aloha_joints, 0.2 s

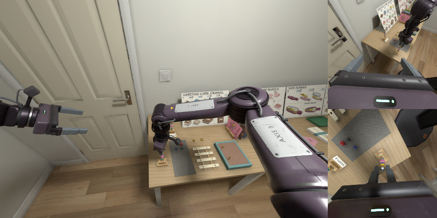R joints 96 17 -113 90 -68 6 104, 477 -48 152, -1 0 -100, -86 51 1, 21. L joints 53 86 -34 111 -62 32 -116, 497 277 419, 39 -68 -62, -88 -47 -5, 110. Torso joints 814. Base. Camera 141 -9 736, 77 -11 -63, -14 -99 0
[0.918, 1.509, -0.585, 1.931, -1.078, 0.552, -2.016, 1.00, 1.683, 0.289, -1.980, 1.576, -1.192, 0.112, 1.818, 0.19, 0.814, 0.000, 0.000, 0.000]

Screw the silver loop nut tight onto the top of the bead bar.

[0.923, 1.506, -0.582, 1.929, -1.086, 0.553, -2.016, 1.00, 1.743, 0.269, -2.054, 1.593, -1.126, 0.164, 1.398, 0.19, 0.812, 0.000, 0.000, 0.000]
